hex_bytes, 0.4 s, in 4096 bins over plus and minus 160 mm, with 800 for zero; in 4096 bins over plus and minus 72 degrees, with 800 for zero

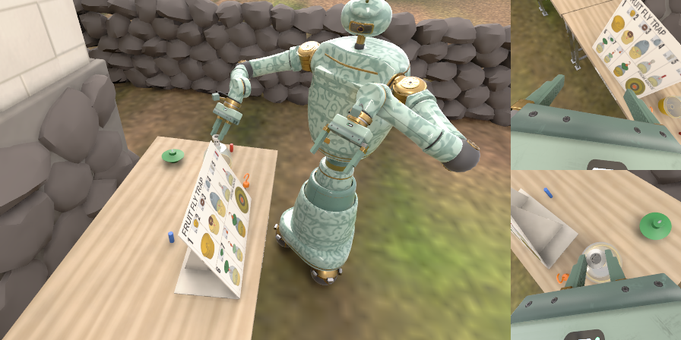R -123 642 1042, -41 79 -45, -73 1 69, 34. L 238 492 693, -52 74 -43, -64 -1 77, 110. Base. Camera 1631, 3 62 79, 100 -5 0

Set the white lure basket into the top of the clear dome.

7C180185A800800800B7B800800800800800800000800800800
